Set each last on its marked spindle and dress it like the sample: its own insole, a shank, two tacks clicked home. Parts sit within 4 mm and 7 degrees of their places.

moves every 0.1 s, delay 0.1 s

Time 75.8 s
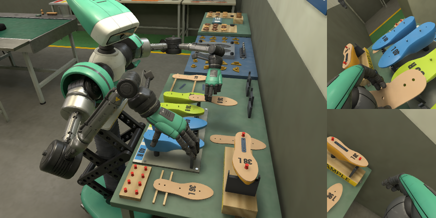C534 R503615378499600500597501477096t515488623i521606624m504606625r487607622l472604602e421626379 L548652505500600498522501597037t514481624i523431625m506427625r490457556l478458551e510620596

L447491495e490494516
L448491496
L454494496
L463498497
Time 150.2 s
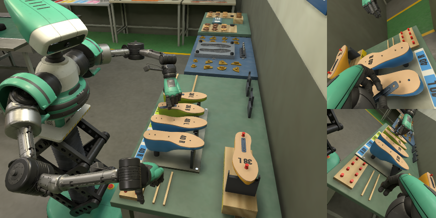C534 R482654372501600500527500596058t515510624i524583625m506583625r490540566l479539560e402631367 L502656486500600500491500600004t518467606i519440608m506455563r490457556l478458551e459621579

L498504484500519500500
L498506485500517500500
L499512489500513500500
L499514493500508500500
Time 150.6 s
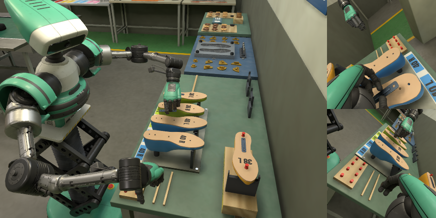C534 R482654372501600500527500596058t515510624i524583625m506583625r490540566l479539560e402631367 L501658479500600500518500598004t518467606i519440608m506455563r490457556l478458551e464624571

L499510497500504500500
hold
hold
hold
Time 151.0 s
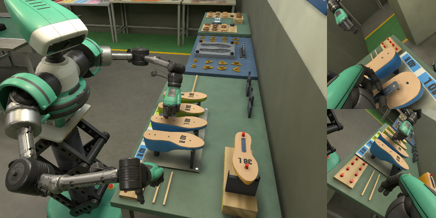C534 R482654372501600500527500596058t515510624i524583625m506583625r490540566l479539560e402631367 L501661478500600500523500597004t518467606i519440608m506455563r490457556l478458551e464625570

L500503500500501500500
L500507499501503500500
L500509499501503500500
L500509500
L499509500
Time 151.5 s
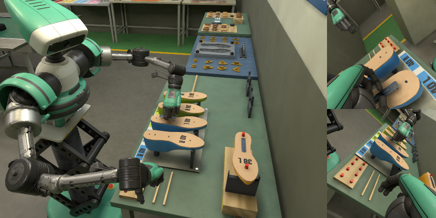C534 R482654372501600500527500596058t515510624i524583625m506583625r490540566l479539560e402631367 L501664478500600501526499597004t518467606i519440608m506455563r490457556l478458551e464626569

L499508500t500492496i501509495
L500505500
hold
hold
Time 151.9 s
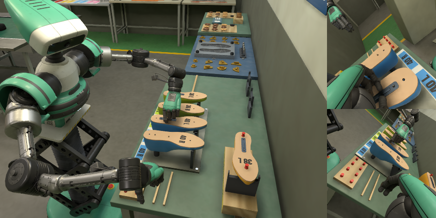C534 R481654372501600500527500596058t515510624i524583625m506583625r490540566l479539560e402631367 L501667478500600501526499597004t518467606i518440608m506455563r490457556l478458551e464627569

Lt500493497i501507497
L500499501t500498499i500502499
Lt500501500i500499500
L501498500
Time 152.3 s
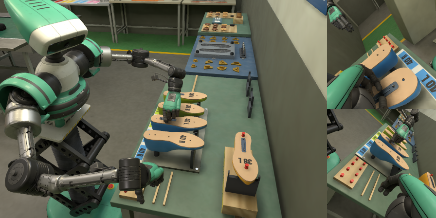C534 R481654372501600500527500596058t515510624i524583625m506583625r490540566l479539560e402631367 L501667478500600501526499597004t518467607i518440608m506455563r490457556l478458551e464627569

L500489500t500502500i500499500
L500479501t500502500i500498500
L502470505500498500500t500505500i499494500m500501505r500502504l500502504
L505468511500496500500m500501506r500501504l500501503e500485507
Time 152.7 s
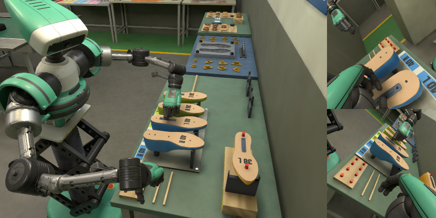C534 R482654372501600500527500596058t515510624i524583625m506583625r490540566l479539560e402631367 L501659479500600500525500597009t518470606i518437608m507455564r490458557l478459551e464625569

L510474520500493500500m500500506r500502507l501502506e496486514
L515485529500490500500m500500506l500500503
L520497538500486500500m500500505r500501505l500500503
L523504544500484500500t499500500r500500502l500500502
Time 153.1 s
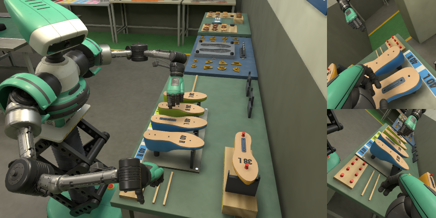C534 R482654372501600500527500596058t515510624i524583625m506583625r490540566l479539560e402631367 L507652490500600500511500599013t518473606i517434608m507456572r490460564l478460557e461621577

L525507548500483500500m500500502r500500502
L525507549500483500500
L525508549500482500500l501500501e483496522
L525508549500482500500e483496520
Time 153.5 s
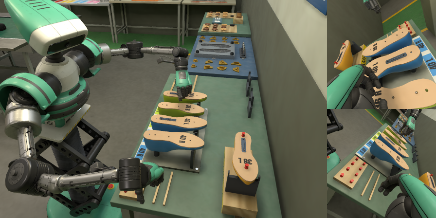C534 R482654372501600500527500596058t515510624i524583625m506583625r490540566l479539560e402631367 L516655508500600500489500599013t517473606i517433608m507456574r490460566l478460558e455621585

L525507549500482500500l500501501e486496516
L525508549500483500500l500501501e488497513
L526508548501483500500e488498511
L526508548501482500500e491498508
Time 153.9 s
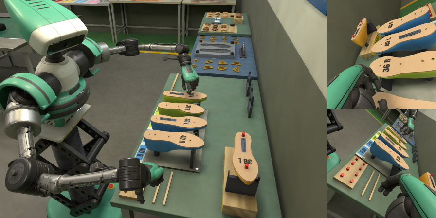C534 R482654372501600500527500596058t515510624i524583625m506583625r490540566l479539560e402631367 L528659531499600500461500592013t517473606i517433608m507456574r490460566l479461560e448619593

L525507549500482499500
L525507549500483499500
L525508549501483500500
L526507548501482500500
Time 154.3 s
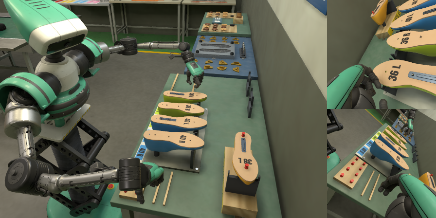C534 R481654372501600500527500596058t515510624i524583625m506583625r490540566l479539560e402630367 L539662552499600500439500579013t517473606i517433608m507456574r490460566l479461560e446619594

L525508546500483499500
L523510544500484499500
L520516539501486500500
L517523532501488500500
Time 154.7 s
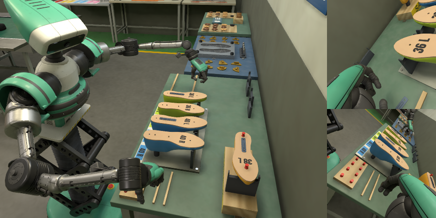C534 R481654372501600500527500596058t515510624i524583625m506583625r490540566l479539560e402630367 L548667571499600499422500563013t517473606i517433608m507456574r490460566l479461560e448620592

L513531523501491499500e507506493
L509536517501494499500
L505532509500497499500
L502525504
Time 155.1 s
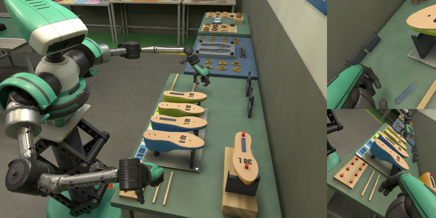C534 R482655372501600500527500596058t515510624i524583625m506583625r490540566l479539560e402631367 L552681579500600500416500555013t517473606i517433608m507456574r490460566l479461560e451624589

L500513501
L500504500501500500500
hold
hold
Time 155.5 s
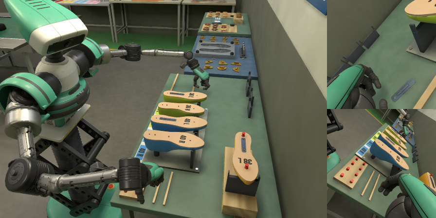C534 R482654372501600500527500596058t515510624i524583625m506583625r490540566l479539560e402631367 L553684579500600500416500555013t517473606i517433608m507456574r490460566l479461560e451625588

L498505496
L496512492
L494520488
L494524486
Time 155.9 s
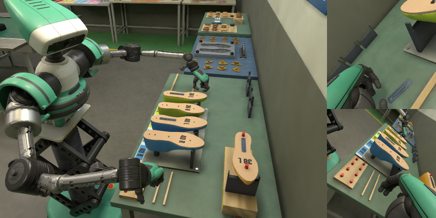C534 R482654372501600500527500596058t515510624i524583625m506583625r490540566l479539560e402631367 L552687577500600500416500555013t517473606i517433608m507456574r490460566l479461560e451626588

L495524487
L496520490
L497515494
L499511497
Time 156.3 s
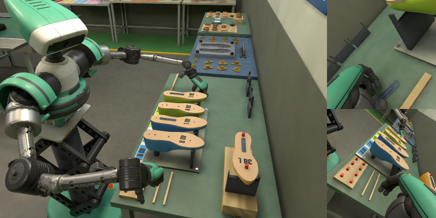C534 R482654372501600500527500596058t515510624i524583625m506583625r490540566l479539560e402631367 L550698572500600500416500555013t517473606i517433608m507456574r490460566l479461560e449630588

L500506499
L499505500t501500500
hold
Lt501498500i500503500
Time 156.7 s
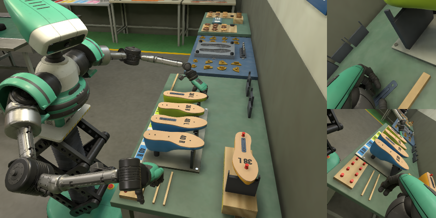C534 R482655372501600500527500596058t515510624i524583625m506583625r490540566l479539560e402631367 L550699571500600500416500555012t516472606i517434607m507456574r490460566l479461560e450631587

Lt501496501i500504501
hold
Li500504501
Lt500498500i500505501
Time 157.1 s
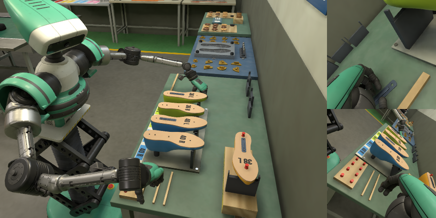C534 R481654372501600500527500596058t515510624i524583625m506583625r490540566l479539560e402631367 L550699571500600500416500555007t517468607i518437607m507456574r490460566l479461560e450631588

hold
L499502501t500498499i500505500
Lt501499498i501502498l500500499
Lt501495497i501505497m500500497r500500497l500500498
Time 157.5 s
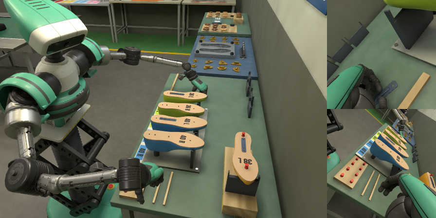C534 R481655372501600500527500596058t515510624i524583625m506583625r490540566l479539560e402631367 L550699571500600500416500555004t517468607i518441608m507456574r490460566l479461560e450631588

Lt501491495i501507496l501500497
Lt501492496m500500497r500500497
Lt501491495i502509496m500500497r500500497l501499497
L500501501m500500497r500500497
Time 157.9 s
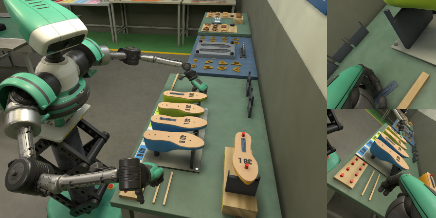C534 R481654372501600500527500596058t515510624i524583625m506583625r490540566l479539560e402631367 L550699571500600500416500555004t517467606i518440607m507456571r490460563l479461557e450631588

L500497501m500500497r500500497l500500498
L499492501m500500497r500500497l500500498
L500483500
L500475500t501491496m500500497r500499497l500499498
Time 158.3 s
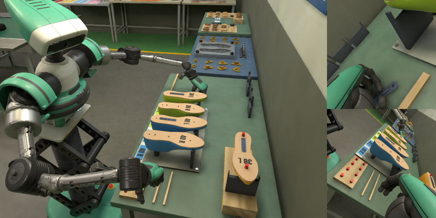C534 R482654372501600500527500596058t515510624i524583625m506583625r490540566l479539560e402631367 L550696571500600500416500555004t517467606i519440608m507456567r491460559l479460553e449630589

L500463500
L500452500m500500497l500499498e496480510
L498448497500501500500m500499498r499499499l500499499e497479509
L496451493500502500500
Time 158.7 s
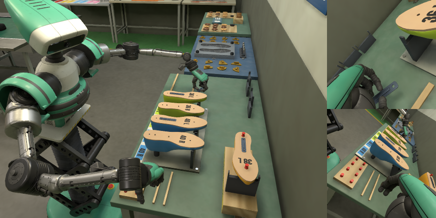C534 R482654372501600500527500596058t515510624i524583625m506583625r490540566l479539560e402631367 L549678571500600500417500555004t517467607i519441608m507456563r490459557l478459551e447622593

L493457486500504500500
L490465479500506501500r500498499
L487474470499509501500
L484482464499511500500
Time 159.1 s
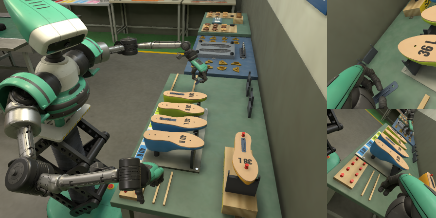C534 R481654372501600500527500596058t515510624i524583625m506583625r490540566l479539560e402630367 L546662562500600500422500562004t517467607i519441608m507455563r490457556l478459551e446618594

L480489457500513500500
L477494452500514501500
L476497449500514501500e503499498
L476498449499515500500e504499497
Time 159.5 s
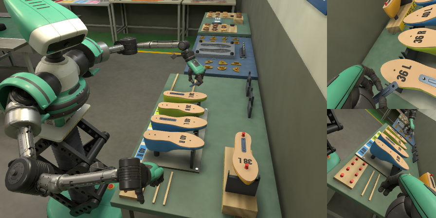C534 R481654372501600500527500596058t515510624i524583625m506583625r490540566l479539560e402631367 L537659543500600501435499576004t517467607i519441608m507455563r490457556l478459551e446618595

L476498448499515500500
L476498448499515500500
L476498448500515500500
L476497449500515501500
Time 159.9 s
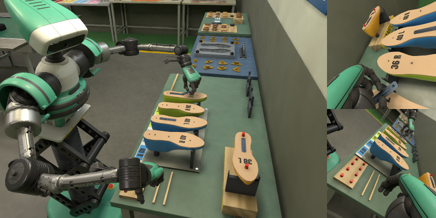C534 R482654372501600500527500596058t515510624i524583625m506583625r490540566l479539560e402631367 L528659524500600500451500587004t517467607i519441608m507455563r490457556l478459551e448619592

L476497449500515501500
L476498448499515500500e516503481
L476498448499515500500e516501480
L476498449500515500500
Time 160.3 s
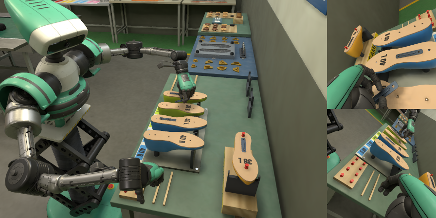C534 R482654372501600500527500596058t515510624i524583625m506583625r490540566l479539560e402631367 L518658502500600500471500596004t517467607i519441608m507455563r490457556l478459551e455621586

L476497449500515500500
L476498448500515500500t502491495
L476498449499514500500
L476498449499514500500e516501465
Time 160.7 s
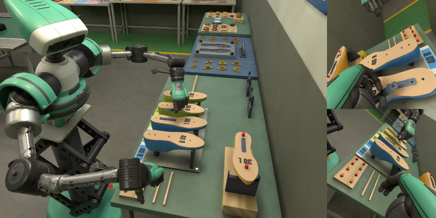C534 R482654372501600500527500596058t515510624i524583625m506583625r490540566l479539560e402631367 L507657477500600500495500600004t518467607i519441608m507455563r490457556l478459551e464623571

L476497449500515500500e515499462
L477497449500515500500e513499459
L479500454500513500500e510500461
L482502462499511500500
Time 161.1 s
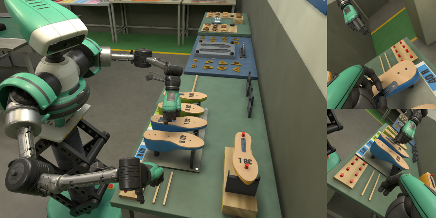C534 R482654372501600500527500596058t515510624i524583625m506583625r490540566l479539560e402631367 L498656456500600501516499599004t518467607i519441608m507455563r490457556l478459551e470622554

L488509476499507500500
L494514488499503500500
L498511496
hold
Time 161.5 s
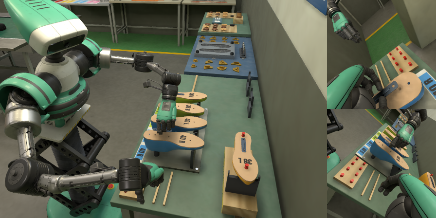C534 R482655372501600500527500596058t515510624i524583625m506583625r490540566l479539560e402631367 L495661449500600500523500597004t518467607i519441608m507455563r490457556l478459551e470624548

L500500501500500500500
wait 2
L499502500500502500500
L498504500500503499500
L498505499501504499500
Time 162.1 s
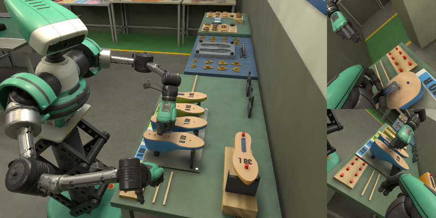C534 R482654372501600500527500596058t515510624i524583625m506583625r490540566l479539560e402631367 L495661449500600500524500597004t518467607i519441608m507455563r490457556l478459551e470625548

L498505499501504499500
L499507500
L499508500
L500509501
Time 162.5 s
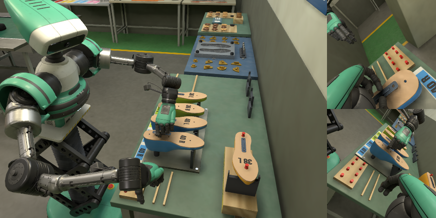C534 R482655372501600500527500596058t515510624i524583625m506583625r490540566l479539560e402631367 L494664449501600501528499596004t518467607i519441608m507455563r490457556l478459551e470626547

L500508500
L500505500
hold
hold
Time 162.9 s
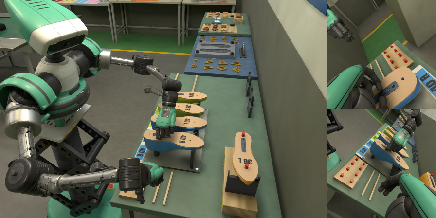C534 R482654372501600500527500596058t515510624i524583625m506583625r490540566l479539560e402631367 L494667449501600501528499596004t518467607i519441608m507455563r490457556l478459551e470627547

Lt501495498i500504498
Lt501500500i500501500
L500500500t500501500i500499500
L500498500
L500490501t500501500i500498500
